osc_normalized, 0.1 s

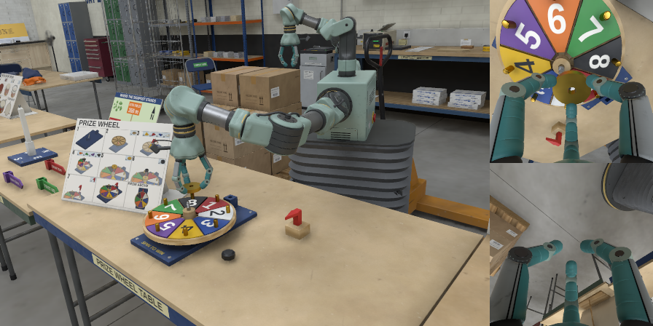R 383 -487 1130, 0 0 -100, 15 99 0, 30, tips 0 -23 147, 20 12 147, -20 12 147. L 349 623 944, 0 -1 -100, 78 -63 1, 47, tips 0 32 146, 28 -16 146, -27 -15 146. Base. Camera -232 1548 1404, 38 -86 -35, -92 -38 -6

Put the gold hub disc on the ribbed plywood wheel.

[0.000, 0.000, 0.000, 0.000, 0.000, 0.000, 0.57, 0.000, 0.000, 0.000, 0.000, 0.000, 0.000, 0.000, 0.000, 0.000, 0.004, 0.021, -0.032, 0.000, 0.000, 0.000, 0.55, 0.000, 0.000, 0.000, 0.000, 0.000, 0.000, 0.000, 0.000, 0.000, 0.000, 0.000, 0.000]
